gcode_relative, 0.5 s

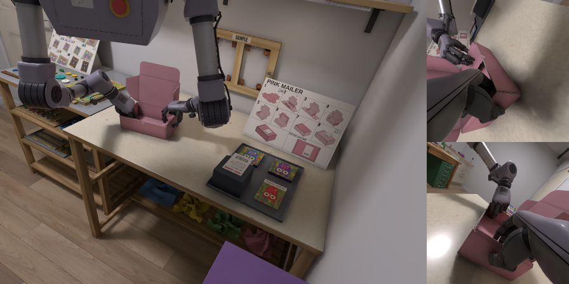R 254 -129 60, 11 30 -95, 31 90 32, 29, tips 15 24 124, 22 67 125, 5 68 124, -12 41 60, -27 38 54. L 294 81 32, 41 5 -91, 20 97 14, 3, tips 13 -36 124, 21 -54 121, 5 -54 120, -12 -43 56, -28 -40 51. Base. Camera -766 -271 676, 82 -6 -56, 1 -99 12

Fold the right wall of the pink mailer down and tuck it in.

T1 G91 G1 X0.5 Y0.0 Z-2.4 A-2.3 B0.6 C-0.2 S27.5
T1 M100 (thumb) 0.0 1.1 0.1
T1 M100 (index) 0.0 0.0 1.5
T1 M100 (middle) 0.0 0.3 1.0
T1 M100 (ring) 0.0 -0.5 4.3
T1 M100 (little) -0.2 0.3 4.0
T2 G91 G1 X0.0 Y0.0 Z0.0 A0.0 B0.0 C0.0 S0.0
